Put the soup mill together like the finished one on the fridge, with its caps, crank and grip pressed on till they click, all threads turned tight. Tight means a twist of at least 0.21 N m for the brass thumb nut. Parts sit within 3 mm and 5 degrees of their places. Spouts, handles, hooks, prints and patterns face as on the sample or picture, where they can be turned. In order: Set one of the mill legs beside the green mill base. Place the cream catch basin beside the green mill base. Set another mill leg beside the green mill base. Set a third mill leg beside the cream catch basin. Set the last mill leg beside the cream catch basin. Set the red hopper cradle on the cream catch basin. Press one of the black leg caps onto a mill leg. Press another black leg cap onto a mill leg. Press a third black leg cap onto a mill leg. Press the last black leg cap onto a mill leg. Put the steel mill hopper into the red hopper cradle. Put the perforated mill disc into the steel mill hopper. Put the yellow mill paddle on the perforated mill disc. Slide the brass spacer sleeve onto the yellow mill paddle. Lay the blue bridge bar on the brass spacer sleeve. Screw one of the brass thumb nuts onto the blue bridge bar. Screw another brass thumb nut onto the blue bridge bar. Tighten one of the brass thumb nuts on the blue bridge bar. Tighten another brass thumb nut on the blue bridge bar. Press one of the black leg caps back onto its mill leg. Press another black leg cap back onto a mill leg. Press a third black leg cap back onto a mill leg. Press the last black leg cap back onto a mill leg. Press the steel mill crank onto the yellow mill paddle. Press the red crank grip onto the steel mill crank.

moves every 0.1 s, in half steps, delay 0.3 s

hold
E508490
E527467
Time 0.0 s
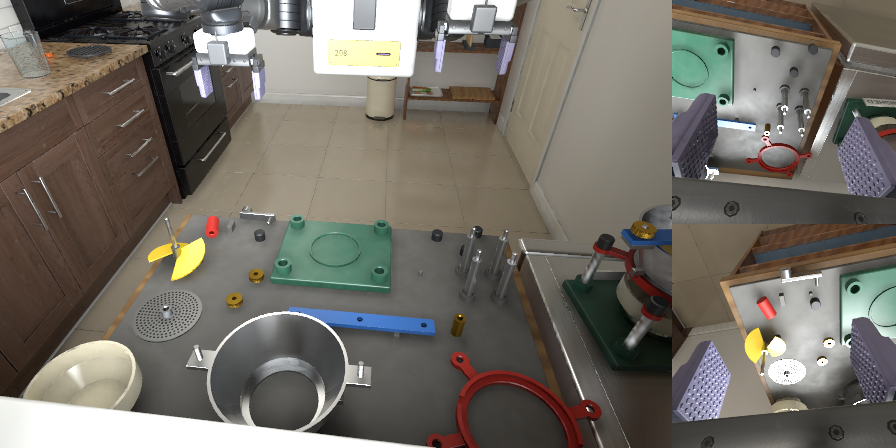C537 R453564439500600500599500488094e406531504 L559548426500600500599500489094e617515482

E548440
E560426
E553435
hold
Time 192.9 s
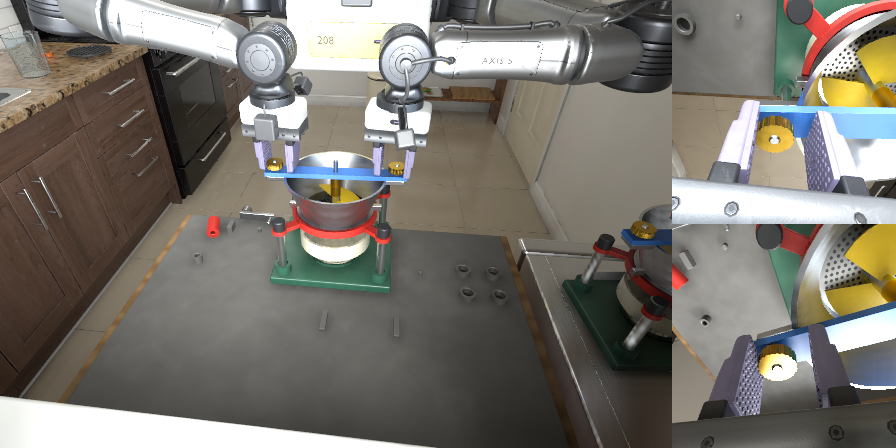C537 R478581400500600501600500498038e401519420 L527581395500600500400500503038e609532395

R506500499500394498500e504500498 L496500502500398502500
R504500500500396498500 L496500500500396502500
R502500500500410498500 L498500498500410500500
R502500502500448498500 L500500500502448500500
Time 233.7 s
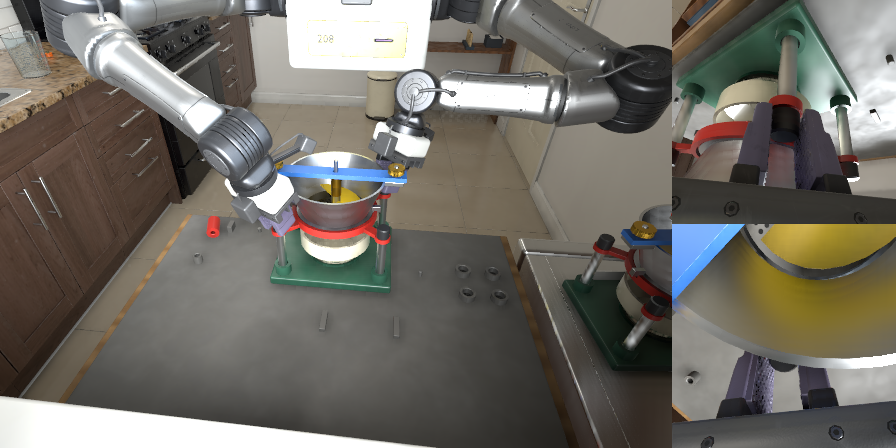C537 R479599383520594528580500440021e408525414 L525599411473594478562500422021e617549403

R500510504 L502510502
R498502504 L502502502
R498496502 L502496502
R500494500
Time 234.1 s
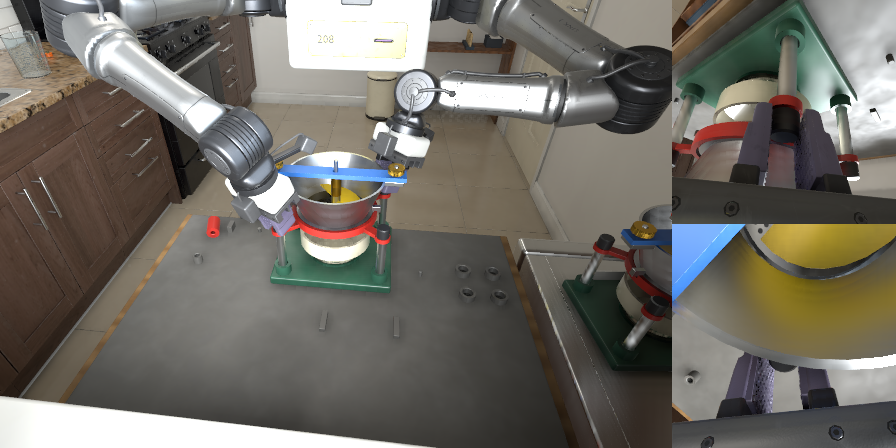C537 R479599383520594527580500440021e408525414 L525599411473594478562500422021e617549403

hold
L500496500
hold
hold
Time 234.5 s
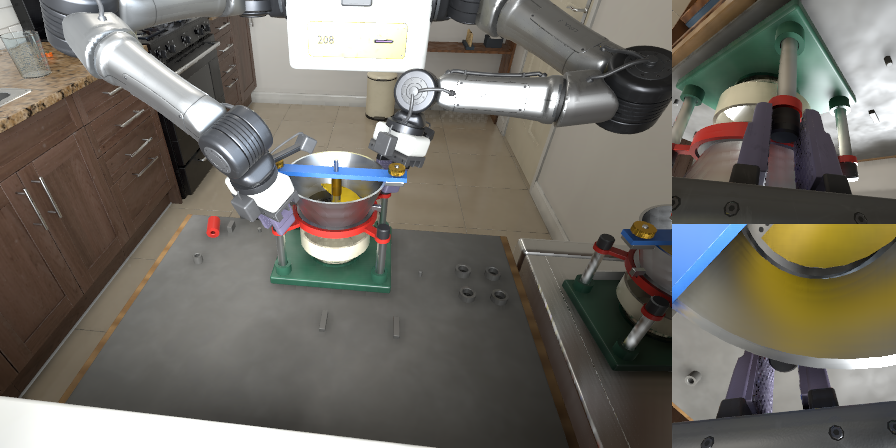C537 R479599384520594527580500440021e408525415 L526599411473594478562499422021e617549402

R500500498 L500498500
R500502498500500500513 L500500500500500500513
L500502500
L500500500
hold
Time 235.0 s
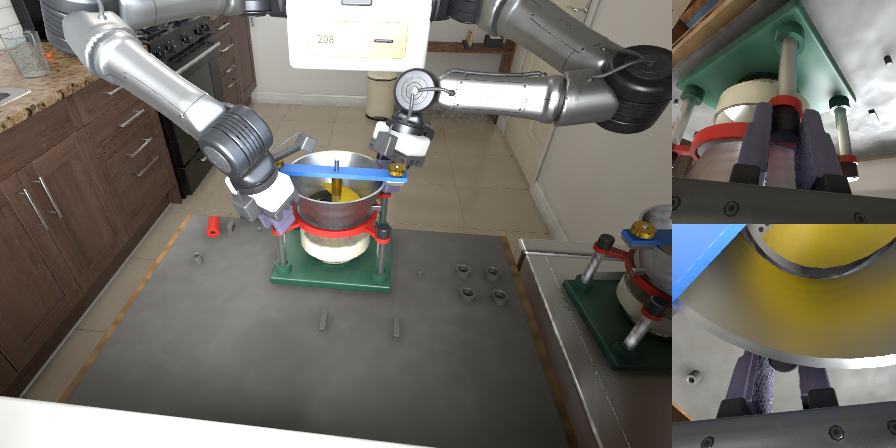C537 R479599383520594527580500440021e408525414 L526599412473594478562499422021e617549403

hold
hold
hold
hold
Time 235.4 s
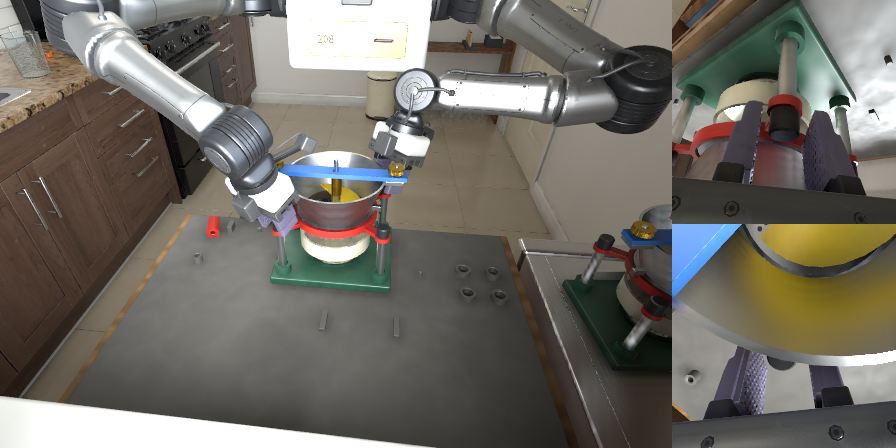C537 R479599383520594527580500440034e408525414 L526599412473594478562499422034e617549403

R496488496 L499488494
R491470493502500500540e496482502 L505476487500502502540
R476446485508496497540e487472510 L525476475498512504540
R460430484513492494540e479474514 L547478467497522506540
R448422504519488492540e470474521 L543452467497524508540
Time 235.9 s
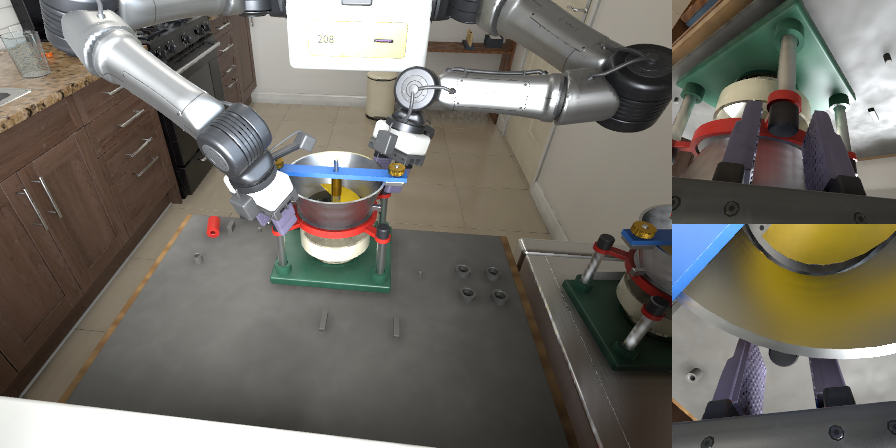C537 R478596383520594528580501440034e407523415 L526597410473594478562500421034e618547403

R443420527523486491540 L527428471497522508536
R444436555525486491540 L540448477495522509500
R451454584525486491540 L565484487495522509500
R465474603523486491533 L583520503497522506500
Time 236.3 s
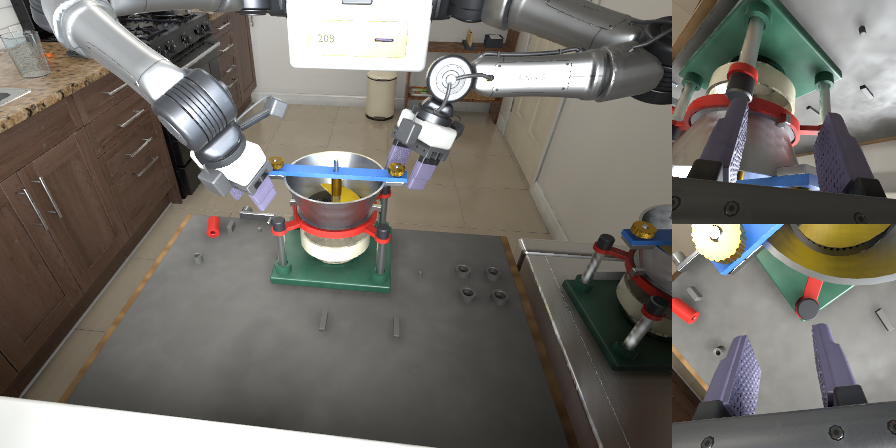C537 R468580383522588541585503447052e401517420 L534587403464592482548501412061e632537410

R472486608521488492500e451498548 L582544515499522506500
R474498610521488494500 L569554524497522506500e557502582
R478510607521488494500 L554556532497520506500
R485536596525486491500 L531546525498516504500
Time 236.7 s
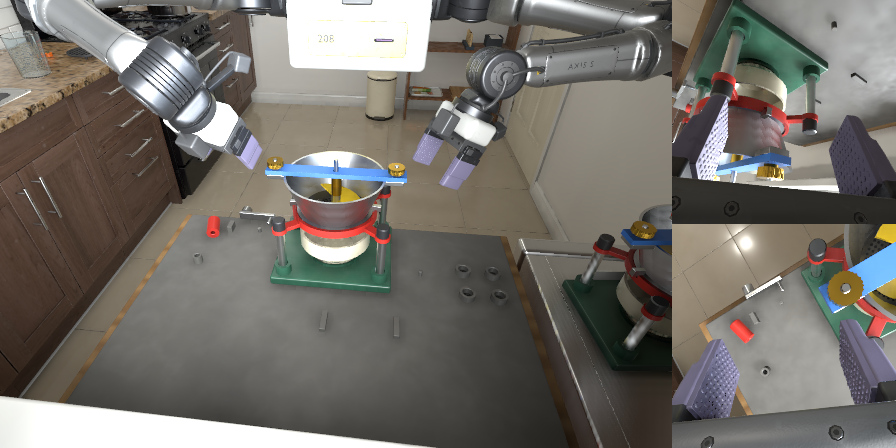C537 R459572403523579557590505457088e389516430 L550589403456589486532501405079e649535428

R491562582527484489500 L511536513498510502500
R498584555527484491500 L502518504
R505596528523486491500
R513604509519488492500e536564464 L500500498500500500500
